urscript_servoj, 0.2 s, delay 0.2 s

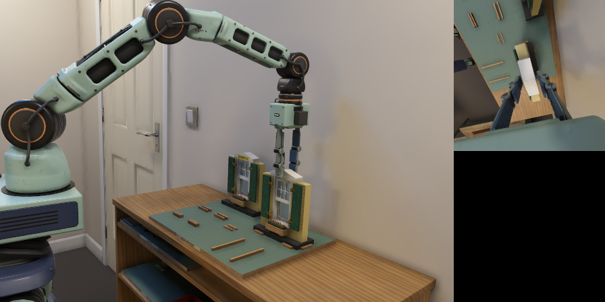R joints 25 45 18 66 -14 71 -102, 628 -160 209, 1 -1 -100, 100 8 1, 40. Torso joints 426. Base. Camera -89 -935 451, 55 82 -18, 83 -55 3
servoj([0.4301, 0.7906, 0.3134, 1.1436, -0.2389, 1.2334, -1.7750])
rq_move(181)
set_torso([0.426])
set_base([0.000, 0.000, 0.0000])

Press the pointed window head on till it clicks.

servoj([0.4310, 0.7670, 0.3173, 1.1293, -0.2333, 1.2702, -1.7783])
